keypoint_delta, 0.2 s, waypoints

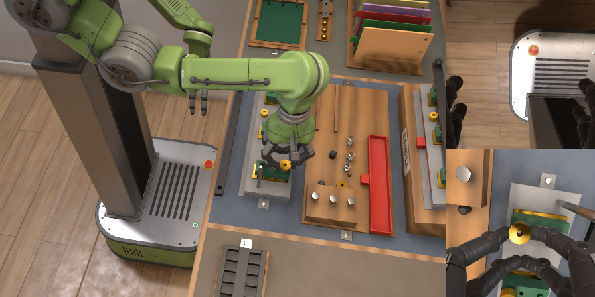R 126 797 517, 0 100 0, -100 0 -2, 18, tips 18 -18 146, 18 16 146, -18 5 143, -18 -5 143. L -74 1090 955, 0 100 0, -16 0 -99, 126, tips 18 74 147, 18 -74 147, -18 -74 147, -18 74 147. Base. Camera 1692, -1 83 56, 100 1 0

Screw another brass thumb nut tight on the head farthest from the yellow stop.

R508500497483500490517500512t500520491i500472486m500481489r500519489 L500500500 B500500500
